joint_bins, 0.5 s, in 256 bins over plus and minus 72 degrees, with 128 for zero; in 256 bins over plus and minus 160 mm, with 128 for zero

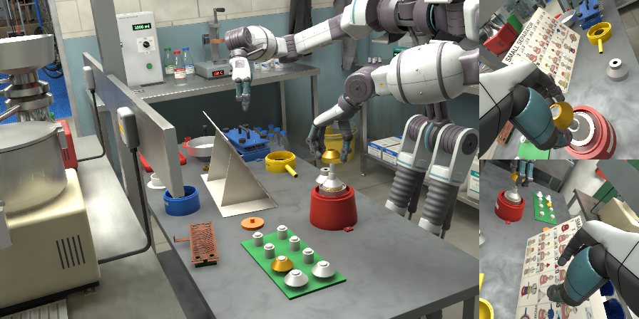R joints 50 66 -33 118 88 -69 -20, 571 -279 303, 0 0 -100, 50 86 0, 26, tips 22 26 153, 22 90 155, 9 54 92. L joints 91 69 -96 128 80 -42 -7, 503 178 218, 1 1 -100, -42 91 0, 54, tips 22 -19 153, 34 -93 155, 9 -94 154. Torso joints 542. Base. Camera 1265 1349 716, -35 -88 -34, -91 40 -9

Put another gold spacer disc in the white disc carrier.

128 128 128 128 128 128 128 57 128 128 128 128 128 128 128 128 128 120 126 126 124 120 134 128 85 128 128 128 128 128 128 128 128 128 128 128 128 128
